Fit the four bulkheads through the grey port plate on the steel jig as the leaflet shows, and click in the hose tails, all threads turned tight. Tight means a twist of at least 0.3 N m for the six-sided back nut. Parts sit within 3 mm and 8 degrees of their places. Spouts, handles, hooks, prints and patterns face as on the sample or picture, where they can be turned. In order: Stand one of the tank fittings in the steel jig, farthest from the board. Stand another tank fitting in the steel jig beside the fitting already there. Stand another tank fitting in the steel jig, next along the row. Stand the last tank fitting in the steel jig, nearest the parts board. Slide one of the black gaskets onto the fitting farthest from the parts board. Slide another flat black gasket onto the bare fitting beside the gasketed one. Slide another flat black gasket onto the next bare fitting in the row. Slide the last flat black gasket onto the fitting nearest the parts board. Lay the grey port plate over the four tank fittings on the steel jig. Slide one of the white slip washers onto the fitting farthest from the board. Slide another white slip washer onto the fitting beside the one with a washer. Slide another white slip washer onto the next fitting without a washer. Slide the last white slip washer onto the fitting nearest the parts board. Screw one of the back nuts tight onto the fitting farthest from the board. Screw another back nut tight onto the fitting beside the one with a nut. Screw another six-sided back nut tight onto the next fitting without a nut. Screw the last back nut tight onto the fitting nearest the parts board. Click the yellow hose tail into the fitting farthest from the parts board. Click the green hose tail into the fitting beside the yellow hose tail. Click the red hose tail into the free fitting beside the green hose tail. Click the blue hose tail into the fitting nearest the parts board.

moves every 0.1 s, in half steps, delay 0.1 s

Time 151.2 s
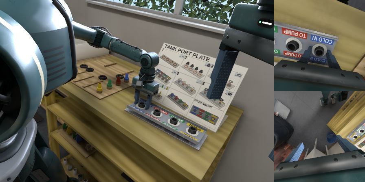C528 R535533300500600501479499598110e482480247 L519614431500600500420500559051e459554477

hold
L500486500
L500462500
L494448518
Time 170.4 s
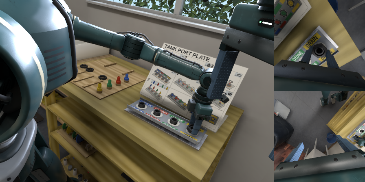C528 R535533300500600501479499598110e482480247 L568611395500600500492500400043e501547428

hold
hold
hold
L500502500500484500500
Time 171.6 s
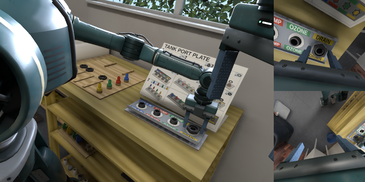C528 R535533300500600501479500598110e482480247 L568610395501600500593499462055e501548428

L500500500500388500500
L500500500501390502500e500500496
L499500498500390500500
L500500500500388500500
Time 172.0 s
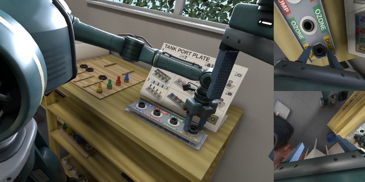C528 R535533300500600501479499598110e482480247 L569611395500600500591500541055e501549428

L500500500500388500500
L500500500498388501500e500502500
L500500500500388500500
L501500502500388500500
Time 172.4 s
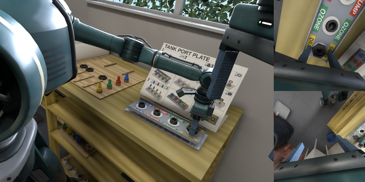C528 R535533300500600501479499598110e482480247 L569610395501600500534500594055e500550427

L499502498500388500500
L500502500500390500500
L500500500500390500500e498500501
L498500501498388501500
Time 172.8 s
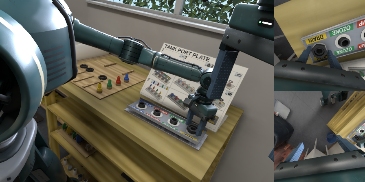C528 R535533300500600501479499598110e482480247 L569611395501600500456500590055e500552427

L498500501498388501500
L500500500500388500500
L500500500500390500500
L500500500500390500500
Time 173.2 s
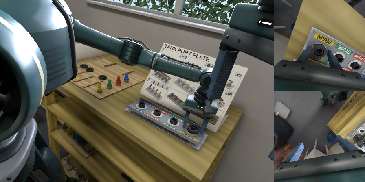C528 R535533300500600501479500598110e482480247 L569610395500600500405500530055e500553427

L500500500500388500500e499504498
L500500500500404500500
L500500500500446500500
hold
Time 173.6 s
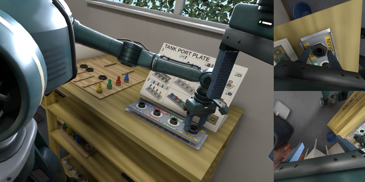C528 R535533300500600501479499598110e482480247 L569610395501600500408500460055e499554426

hold
L500500500500500500481
hold
hold
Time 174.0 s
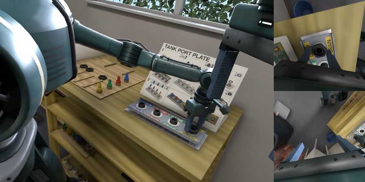C528 R535533300500600501479499598110e482480247 L568610395500600500410500457046e499554426

hold
L500500500500518500500
L500500500500560500492
L500500500500594500500
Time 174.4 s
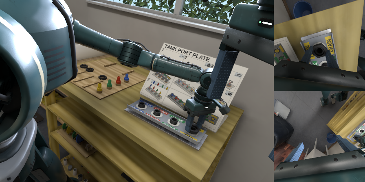C528 R535533300500600501479500598110e482480247 L569610395500600500406500466043e499554426

L500500500500608500500
L500500500500610500500e502488506
L500500500500612500500
L500500500500612500500
